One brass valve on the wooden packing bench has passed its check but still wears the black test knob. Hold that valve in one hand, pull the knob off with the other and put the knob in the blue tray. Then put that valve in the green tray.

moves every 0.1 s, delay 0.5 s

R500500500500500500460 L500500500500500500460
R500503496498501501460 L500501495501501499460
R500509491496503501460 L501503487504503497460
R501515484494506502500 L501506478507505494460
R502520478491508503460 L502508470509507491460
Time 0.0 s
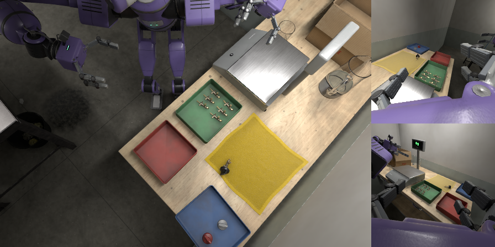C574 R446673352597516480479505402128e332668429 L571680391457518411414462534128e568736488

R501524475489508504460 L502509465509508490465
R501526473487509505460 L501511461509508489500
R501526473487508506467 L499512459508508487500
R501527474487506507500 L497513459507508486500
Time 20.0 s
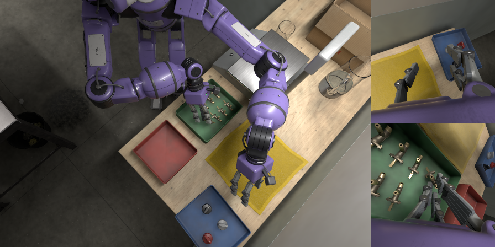C574 R528744328524581446461457418005e435687332 L566713252504581441417470453081e588691364

hold
hold
hold
hold
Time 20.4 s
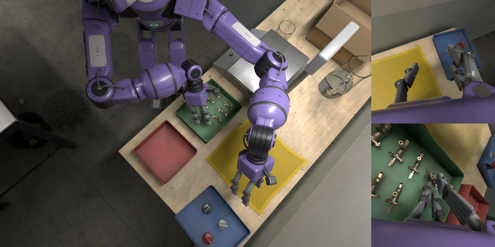C574 R528746328524581446461457418019e435688332 L566713252505581441417470453081e588691364

hold
R500489500e501489499
R500476501
R498463502501500499500
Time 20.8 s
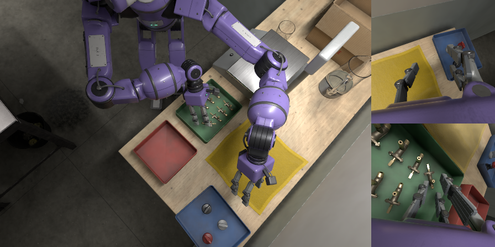C574 R528746328524581446461457418025e435688332 L566713251505581441417470453081e588691364

R495455505502499499540
R488453511504496497540
R482456517506494494540
R479461520507493493540
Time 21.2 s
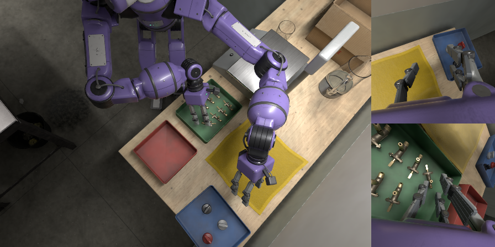C574 R528740328524581446461457418025e435683332 L566713251505581441417470453081e588691364

R479466520507494493540
R484474516506495495535
R490483511504496497500
R495493506e489495501
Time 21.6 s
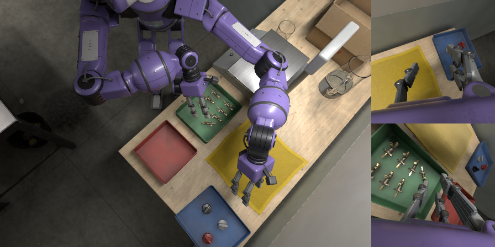C574 R523721332531582452464464414030e426674331 L566713252504581441417470453081e588691364

R498498501501500500500
hold
hold
hold
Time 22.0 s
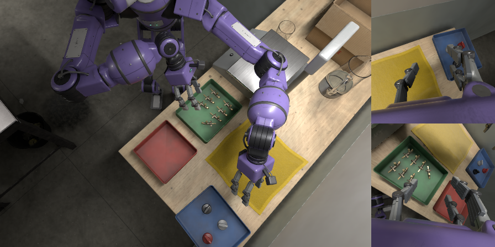C574 R516709339541583462468474409080e414671332 L566713252505581441417470453081e588691364

hold
hold
hold
hold
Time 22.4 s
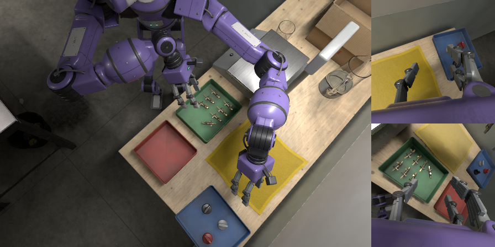C574 R516708340541583463468475409080e413670332 L566713251505581441417470453081e588691364

hold
hold
hold
hold
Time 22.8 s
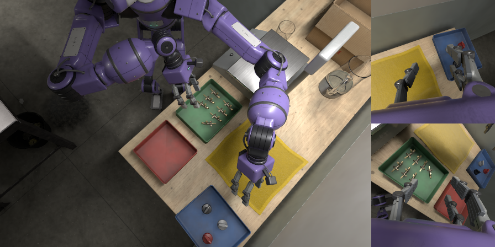C574 R516708340541583463468475409080e413670332 L566713252505581441417470453081e588691364

hold
hold
hold
hold
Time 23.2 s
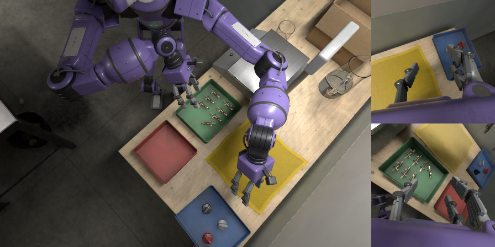C574 R516708340541583463468475409080e413670332 L566713251505581441417470453081e588691364

done
